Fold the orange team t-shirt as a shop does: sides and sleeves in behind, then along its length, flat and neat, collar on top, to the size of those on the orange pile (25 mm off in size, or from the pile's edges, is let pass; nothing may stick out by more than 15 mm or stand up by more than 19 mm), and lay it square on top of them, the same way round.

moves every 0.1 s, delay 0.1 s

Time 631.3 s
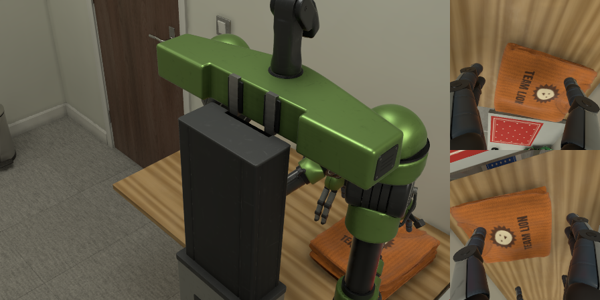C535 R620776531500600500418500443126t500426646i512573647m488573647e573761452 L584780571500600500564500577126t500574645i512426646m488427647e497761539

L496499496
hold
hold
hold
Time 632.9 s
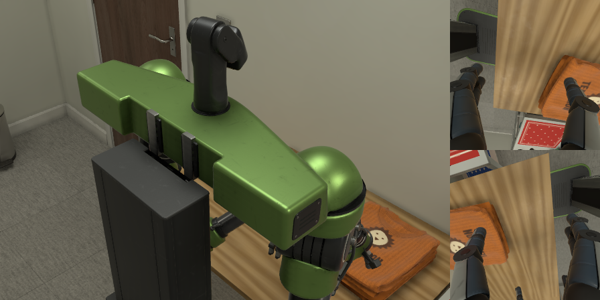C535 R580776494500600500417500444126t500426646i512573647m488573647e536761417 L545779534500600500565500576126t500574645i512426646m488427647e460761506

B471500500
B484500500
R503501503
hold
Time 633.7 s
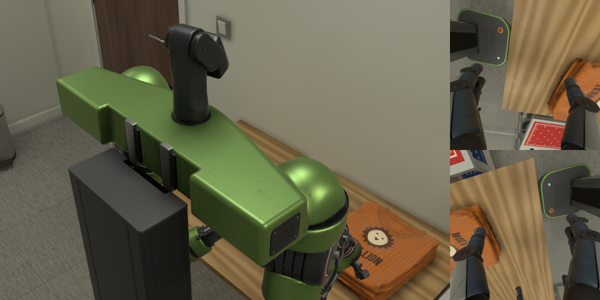C535 R573776487500600500417500444126t500426646i512573647m488573647e526761408 L538780527500600500565500576126t500574645i512426646m488427647e450761497

hold
hold
hold
hold
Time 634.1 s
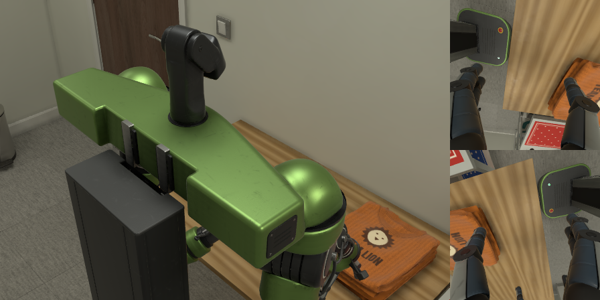C535 R573776487500600500417500444126t500426646i512573647m488573647e526761408 L537780527500600500565500576126t500574645i512426646m488427647e450761497

hold
hold
hold
hold
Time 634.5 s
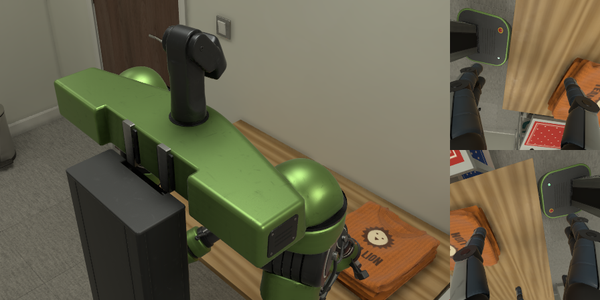C535 R573776487500600500417500444126t500426646i512573647m488573647e526761408 L537780527500600500565500576126t500574645i512426646m488427647e450761497

hold
hold
hold
hold
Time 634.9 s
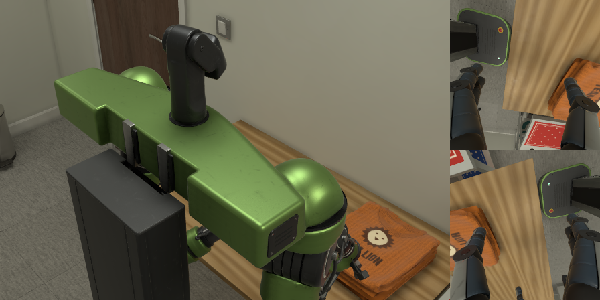C535 R573776487500600500417500444126t500426646i512573647m488573647e526761408 L537780527500600500565500576126t500574645i512426646m488427647e450761497

hold
hold
hold
hold
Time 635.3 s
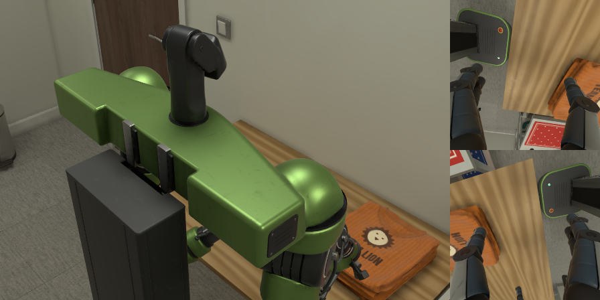C535 R573776487500600500417500444126t500426646i512573647m488573647e526761408 L537780527500600500565500576126t500574645i512426646m488427647e450761497

done
